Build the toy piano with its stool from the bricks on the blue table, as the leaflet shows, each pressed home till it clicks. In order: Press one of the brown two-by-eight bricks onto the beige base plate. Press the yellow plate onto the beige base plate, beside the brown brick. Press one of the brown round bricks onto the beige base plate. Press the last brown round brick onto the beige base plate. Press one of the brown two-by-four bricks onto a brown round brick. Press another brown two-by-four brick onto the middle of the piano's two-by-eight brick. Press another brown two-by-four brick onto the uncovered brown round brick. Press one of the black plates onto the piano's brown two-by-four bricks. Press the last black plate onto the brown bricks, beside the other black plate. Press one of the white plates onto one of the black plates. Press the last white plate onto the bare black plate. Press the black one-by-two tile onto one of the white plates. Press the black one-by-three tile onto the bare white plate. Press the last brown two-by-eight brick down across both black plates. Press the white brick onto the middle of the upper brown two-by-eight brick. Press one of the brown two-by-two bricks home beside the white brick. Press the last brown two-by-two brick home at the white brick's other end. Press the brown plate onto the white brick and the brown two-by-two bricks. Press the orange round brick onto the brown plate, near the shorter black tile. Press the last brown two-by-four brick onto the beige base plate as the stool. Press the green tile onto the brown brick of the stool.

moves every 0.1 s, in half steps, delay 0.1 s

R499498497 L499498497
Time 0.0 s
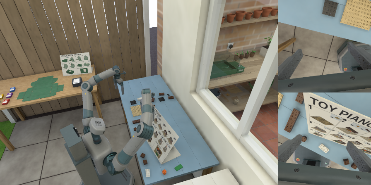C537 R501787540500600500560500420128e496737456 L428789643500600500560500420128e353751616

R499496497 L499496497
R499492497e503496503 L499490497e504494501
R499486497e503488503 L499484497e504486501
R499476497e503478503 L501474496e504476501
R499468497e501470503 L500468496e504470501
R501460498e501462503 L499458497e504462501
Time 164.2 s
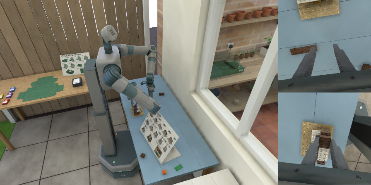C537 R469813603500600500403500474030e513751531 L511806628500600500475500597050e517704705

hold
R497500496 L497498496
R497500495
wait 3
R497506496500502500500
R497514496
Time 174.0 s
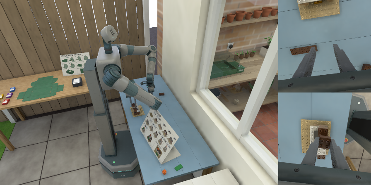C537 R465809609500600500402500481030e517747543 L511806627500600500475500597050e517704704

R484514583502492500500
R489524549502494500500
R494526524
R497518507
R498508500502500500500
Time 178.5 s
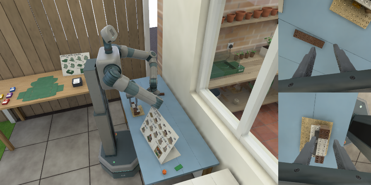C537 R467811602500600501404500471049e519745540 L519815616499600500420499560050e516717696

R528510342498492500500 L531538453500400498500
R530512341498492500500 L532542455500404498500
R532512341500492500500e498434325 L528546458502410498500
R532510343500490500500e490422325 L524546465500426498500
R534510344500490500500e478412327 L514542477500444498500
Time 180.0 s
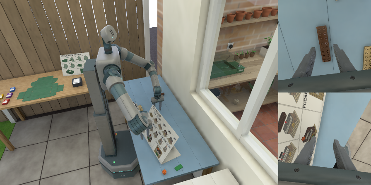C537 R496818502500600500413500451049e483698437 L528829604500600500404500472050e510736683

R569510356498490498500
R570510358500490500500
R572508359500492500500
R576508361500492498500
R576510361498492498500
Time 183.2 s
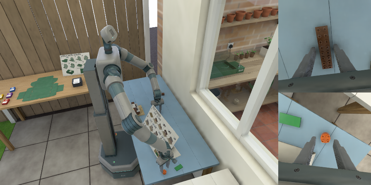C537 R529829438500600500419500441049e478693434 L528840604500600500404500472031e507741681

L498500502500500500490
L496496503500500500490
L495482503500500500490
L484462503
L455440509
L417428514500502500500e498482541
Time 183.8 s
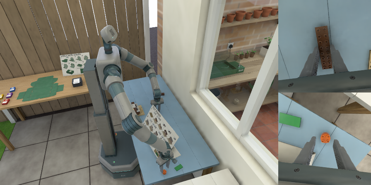C537 R529829438500600500419500441049e478693434 L525835604500600500404500472031e507740683

L386426521e489488547
L368430522e482496544
L358436524500502502500e475506538
L354440525500504502500e471514530
L352442525e470520522
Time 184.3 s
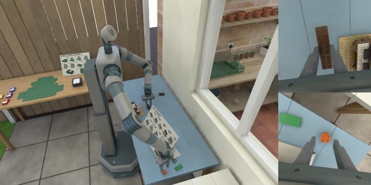C537 R529829439500600500419500441049e478693434 L499820609501600500404501473031e503739693

L354446525e468526514
L362454523e468532504
L374464523
L396482519500502502500
L417500514
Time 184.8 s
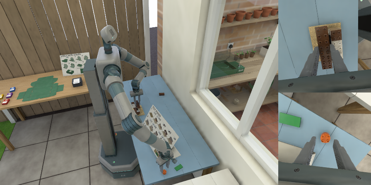C537 R529829439500600500419500441049e478693434 L472811613500600500403500474031e495746695

L449516510
L473522505
L493516504
L496508501
hold
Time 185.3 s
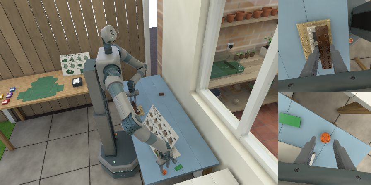C537 R529829439500600500419500441049e479693434 L465814614500600500403500475031e492749695

L498500500
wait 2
L500502502502500500500
L500504502
L500506502
L498506502
L498508502
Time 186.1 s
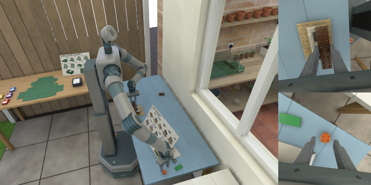C537 R529829439500600500419500441049e479693434 L466815614500600501403500475031e492750694

L498508502
L498508502
L498508502
L498504502
L498502502
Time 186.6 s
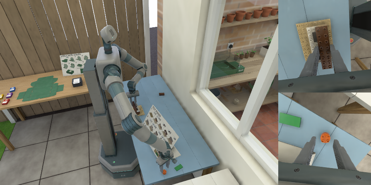C537 R529829438500600500419500441049e479693434 L466816614500600500403500475031e491750695

L498500502
hold
hold
L498500502500500500511
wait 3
L498496500
L498488500
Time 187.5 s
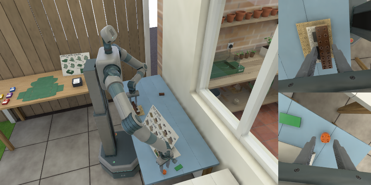C537 R529829439500600500419500441049e479693434 L466817614500600500403500475042e491750695

L498478500
L498478500
hold
hold
hold
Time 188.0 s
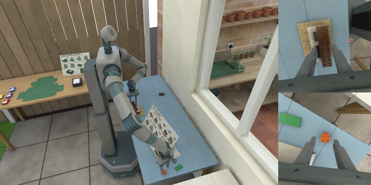C537 R529829438500600500419500441049e479693434 L466814614500600500403500475042e492749695

L496498503500500500460
L496498503500500500460
L498498502500500500470
L498500502
hold
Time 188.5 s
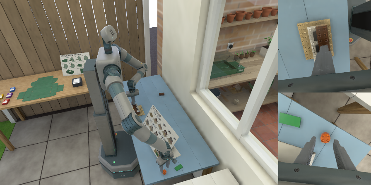C537 R529829439500600500419500441049e479693434 L466813614500600501403500475000e492749695

L498508500
L498518500
L498530500
L498538502e494504501
L498540502e494506499
Le494506499
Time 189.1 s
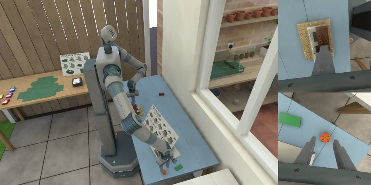C537 R529829439500600500419500441049e479693434 L466815614500600500403500475000e491749695

hold
hold
hold
R498516500500488500500 L498518502
R497536496498478500500 L498502502
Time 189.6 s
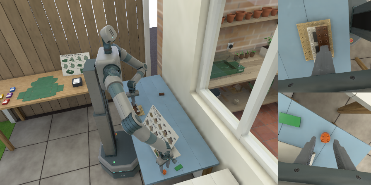C537 R529829438500600500420500440049e479693434 L466815614500600500403500475000e492749695

R498546498498478500500 L498500502
R498542498
R498528500
R496516501500498500460 L496500503
R498504502500500500460
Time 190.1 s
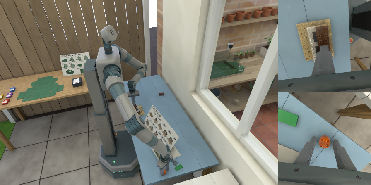C537 R529838438500600500426500432049e482698437 L466815614500600500403500475000e492750695

R498500502500500500460
hold
hold
hold
R496498503500500500469
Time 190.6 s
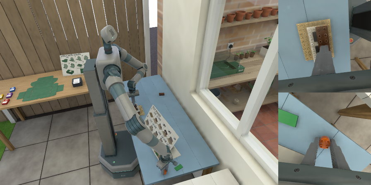C537 R529838438500600500426500432030e483699437 L466815614500600500403500475000e492749695

hold
R498494502 L498496502
R496476503 L504484507
R496454509 L515470515500500500540
R485426536500504500500 L542468539500502500540
R475410568500506500500 L572476565500506498540
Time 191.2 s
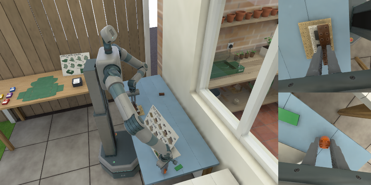C537 R529834439500600500426500432030e481697436 L467812616500600501403500475028e492748696

R462414605500508500500 L597492589500508500540e516402601
R453430632500510500500 L612504600500510500529e507394609
R446450647502512500500 L619514605500510500500e496396603
R443466654502512500500 L621520605500510498500e488406592
R441476654502512500500 L619522605500512498500
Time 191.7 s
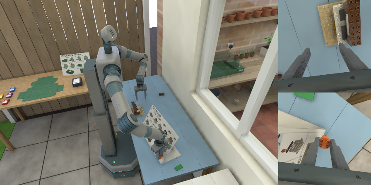C537 R520819462500600499422500438030e473688431 L488812634500600501402500481082e494730715

R441482656502512500500 L619522605500512498500
R441482656500514502500e554530526 L619520607500512500500
R441482656500514502500e566538534 L619522607498512500500
R441482656500514502500e576546544 L619522607500512498500
R441482656502514500500e575558550 L619524605500512498500
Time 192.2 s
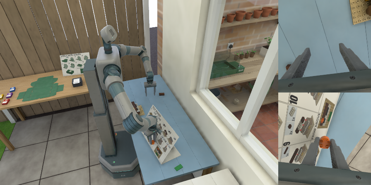C537 R507815498500600499416500446030e483695436 L517818659499600500400499491082e491712730

R441482656502514500500e582570565 L618524603500512498500
R441484654502516500500e587580579 L616528603500510498500
R443484654500516500500e592588596 L607532597500508498500
R443484654500516500500e591594608 L594536585500508498500
R441482656500514500500e586602628 L569536562
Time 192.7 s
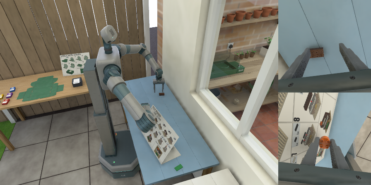C537 R496812528500600500411500455030e498708449 L539823678499600500400499498082e492708731

R441482654502514500500e577602642 L542532539
R441482654502514500500 L520520517
R440482652500514500500
R441482654500512500500
R441484654500512500500e531588686
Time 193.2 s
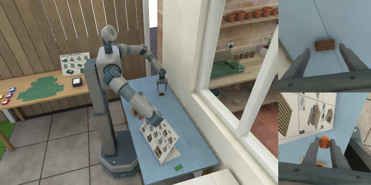C537 R483808564500600500406500465030e515734486 L546829685500600500400500500082e494710728

R441486654502512500500
R442486652502512500500e506562686
R445490643502510500500e511534681
R450496630502508500500e506516666 L498498498
R458510608500506500500
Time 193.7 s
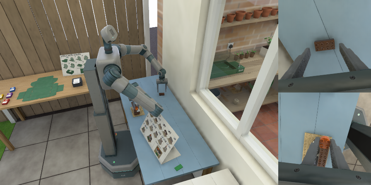C537 R472806596501600500404500473030e518746526 L546829685500600500400500500082e494710728

R467520582
R479528549 L497498496
R490528522502502500500
R495520505
R498510498
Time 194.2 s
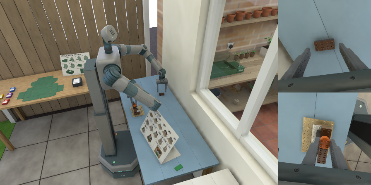C537 R468811607500600499403500475030e515750538 L546829685500600500400500500082e494710728

hold
hold
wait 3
R499500494 L499496496
hold
hold
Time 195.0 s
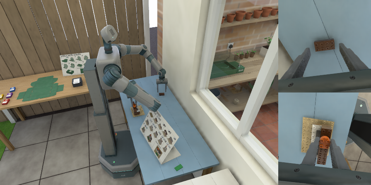C537 R468811607500600500403500475030e515750537 L546829685500600500400500500082e494710728

L497496496
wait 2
L498498498
hold
R497502496
R497504496502502502500
R497506496
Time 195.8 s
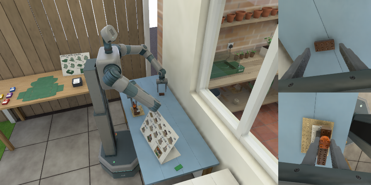C537 R468812607500600500403500475030e515750537 L546829685500600500400500500082e494710728

R498506498
R498508498
R498510498
R500516498
R500518498
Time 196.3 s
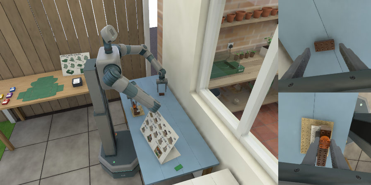C537 R468814607499600501403500476030e514751535 L546829685500600500400500500082e494710728

R500518498
R500512498
R500506498
R500500498
hold
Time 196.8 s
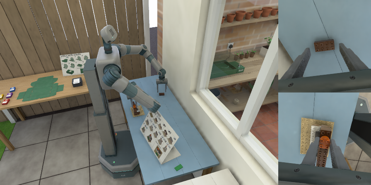C537 R467814607499600501403500476030e514751535 L546829685500600500400500500082e494710728

hold
L498516498500502500500
L498536498
L497548496
L499544496
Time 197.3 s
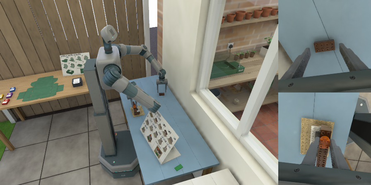C537 R468814607499600501403500476030e514751535 L546831685500600500400500500082e494712727

L500530498
R498500498500500500512 L498518498502500498460
L500506498502500498460
L500500498500500500460
L498498498500500500490
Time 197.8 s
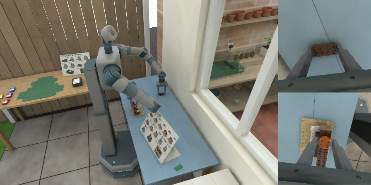C537 R468814607499600501403500476042e514751535 L546838685500600500400500500062e495716725

R500494498 L498496498500500500490
R500478498 L493480493500504500490
R503454495 L484464483500510500500
R519424482e553442508 L456454454500524500500
R540402466500500498508e572418492 L428456423500538500500
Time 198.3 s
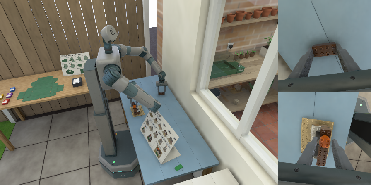C537 R468812606499600501403499476042e515750536 L546836684500600500400500502063e494715726

R566390444e582400459 L400464397500552500500
R584390430 L391474383500562500500
R597394422 L384482376500572500500e525510473
R600398419 L383486374500576502500
R602400417 L384490376500580502500
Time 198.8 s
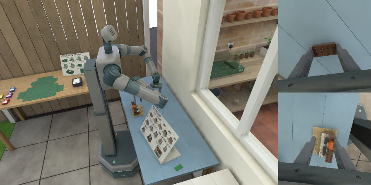C537 R482790596500600501403500476050e529732526 L527829664501600500408501539063e495713726

R604402416498500500500 L382490377500580502500
R604404416 L382492377500578500500
R600410419 L382494379500574500500
R593422425 L390498385500566500500
R581440435 L399504393500558502500
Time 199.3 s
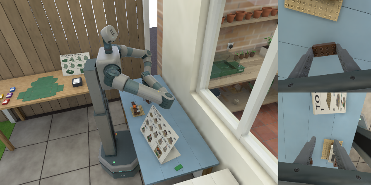C537 R504769579500600500403500476050e535709500 L502827638501600500444500583063e504720712

R560466452 L417514412500544502500
R540488468 L433526432498532502500
R519502484 L459532459498520500500
R509502494 L478530482
L493520495
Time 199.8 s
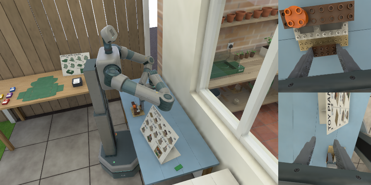C537 R517762568500600500403500476050e532699485 L485832619500600500475500597063e509732693

hold
L498502500
hold
hold
hold
hold
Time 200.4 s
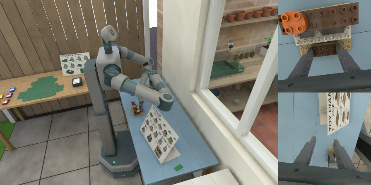C537 R517763568500600500403500476050e532699485 L485834619500600500475500597063e508733693

R495498505 L498500502
hold
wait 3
L500500500
L502504502
L502506502
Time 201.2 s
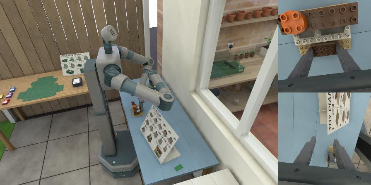C537 R517762569500600500403500476050e532699486 L485834619500600500475500597063e508733693

L500506500
L498506500
L498508500
L498508500
L498508500
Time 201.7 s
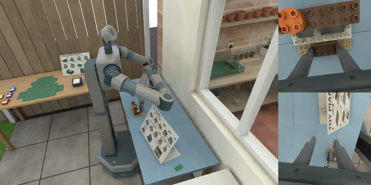C537 R517762569500600500403500476050e532699486 L485836619500600500475500597063e508733693

L498506500
L498502500
hold
hold
R498498500
hold
hold
L498502500500500500511
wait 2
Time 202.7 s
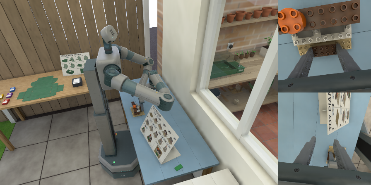C537 R517763569500600500403500476050e532699486 L485836619500600500475500597074e508733693

hold
L498488500e508488498
L498472500
L498464500
L498472500
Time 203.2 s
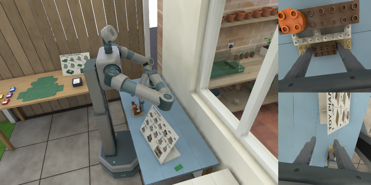C537 R517762569500600500403500476050e532699486 L485834619500600500475500597074e509732693

hold
hold
hold
L498500500500500500460
L498500500500500500460
L498500500500500500460
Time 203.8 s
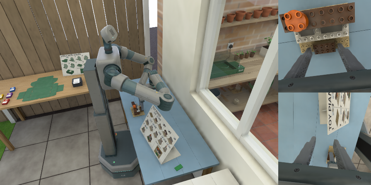C537 R517763569500600500403500476050e532699486 L485831619500600500475500597074e510730693

L498498500500500500460
L498498500500500500467
hold
L498500500
L498508500
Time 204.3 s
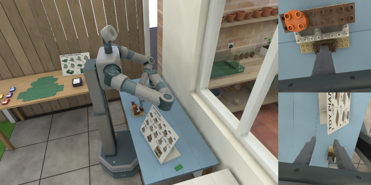C537 R517763569500600500403500476050e532699486 L485831619499600500475500597000e510730693

L498516500
L498524500
L500528500500500498500
L500530500
hold
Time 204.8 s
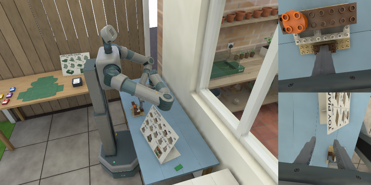C537 R516762569500600500403500476050e532699486 L485833619500600500475500597000e509731693

hold
hold
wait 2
R511502486500506500532 L499494504
R526506466500514500500 L499466515500500500540
R550514435500528500500 L492436544500500500540
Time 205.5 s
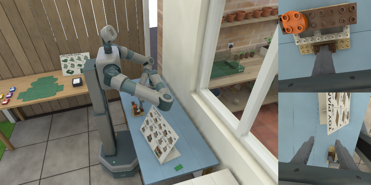C537 R517763568500600500403500477074e532699486 L485833620500600500475500597004e509731693

R566518410500542500500e444486401 L487416576500500500531
R580524388500556498500e429484390 L479418608e465428621
R586526379500564498500 L478424627e431432646
R592528376500570498500 L477432639
R594528375500576498500 L477436641
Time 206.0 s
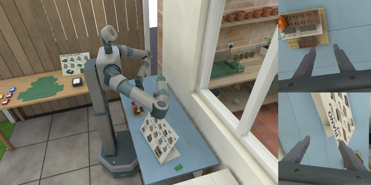C537 R535768545499600500402499518082e517697462 L482815641500600500475500597050e500717718

R596528375498580498500 L477442641
R593530374498584498500 L478448637
R591530374500588498500 L479460622e373422609
R587532371500590498500 L482472604e369446589
R582532368500592498500 L486490574e394474560
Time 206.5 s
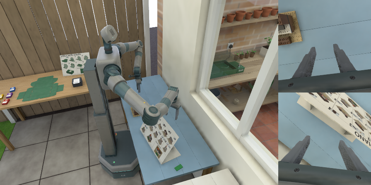C537 R553774521499600500426499567082e507696452 L478806667500600499475501597050e481701741

R577536364498592498500 L489504549e427492535
R569540362498592498500 L495510525e466502513
R560544358498592498500 Le489502504
R541548355500592498500
R520552353500590498500
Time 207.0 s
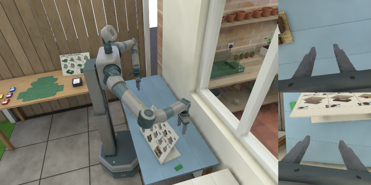C537 R568783492499600500484500599082e500697446 L477806675500600500475500597050e465698749

R492554355500588498500
R469560361498586498500
R452574373498584498500e449506471
R447590386498580498500
R452610403498574498500
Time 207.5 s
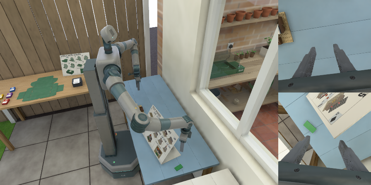C537 R565796462499600501547500588082e490698440 L477806675500600500475500597050e465698749

R460624422498570498500
R471628447500560500500
R481622467500550500500
R489596484500536498500
R493568493498524498500
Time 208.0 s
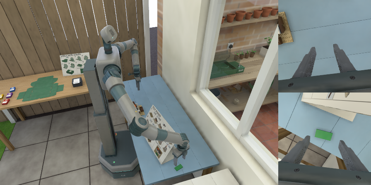C537 R559822448499600501582500558082e487707442 L477806675500600500475500597050e465698749

R496536499
hold
hold
hold
R500518500500502500500
